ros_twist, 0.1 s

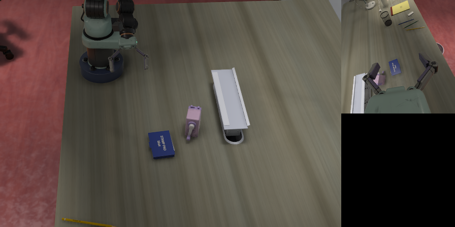R 359 135 299, 78 8 -62, 6 -100 -6, 92. Camera 1547 227 1311, -71 2 -71, 1 100 3

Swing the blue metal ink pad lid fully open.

twist: {linear: {x: 0.021, y: 0.095, z: -0.198}, angular: {x: -0.03, y: 0.08, z: 0.11}}
gripper: {position: 0.092}
